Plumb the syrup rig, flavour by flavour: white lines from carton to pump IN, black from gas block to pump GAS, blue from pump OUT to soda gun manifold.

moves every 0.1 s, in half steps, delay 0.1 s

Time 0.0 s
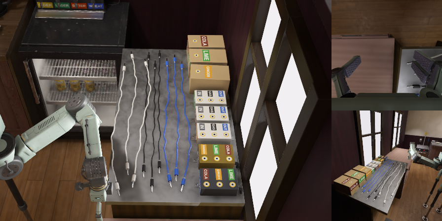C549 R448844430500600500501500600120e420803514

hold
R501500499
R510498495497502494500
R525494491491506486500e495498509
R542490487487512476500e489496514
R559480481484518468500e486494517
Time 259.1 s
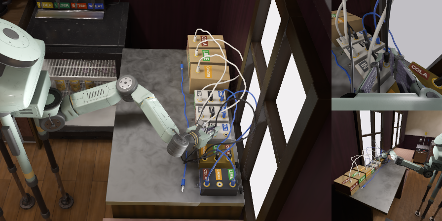C549 R558837518565538566571499430015e466810552

R501542501495500506500e504520504
R503546503493500507500e504520504
R503542503e504518504
R503532503e503512503
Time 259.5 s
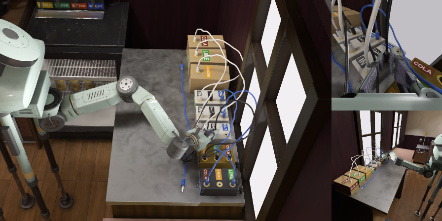C549 R558841518565539565571498430015e466812552

R501526501
R501518501499500507500
R501508501500500503500
hold
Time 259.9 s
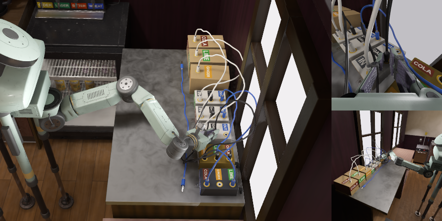C549 R558841518565539565571498430015e466812552

R501506501
hold
hold
R500504500501500501510
R500502500500500500509
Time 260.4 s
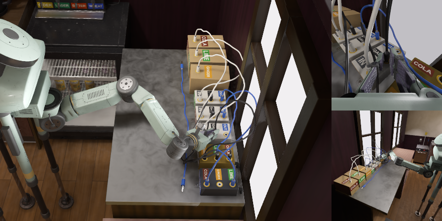C549 R558841518565539565571498430015e466812552

R496498496
R490492488
R477480475
R462468467
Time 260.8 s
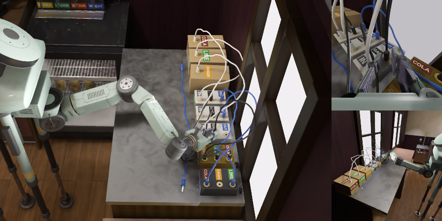C549 R555839516565539565571498430024e466810552

R449452460
R439444459
R434442462497500503500
R438446469495500506500
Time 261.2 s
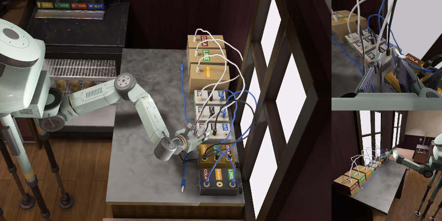C549 R545830508566539564571498429024e465805550

R448456476490500513500
R461470480485500519500
R474480481478498523500e495484490
R482488481475498526503e497486489
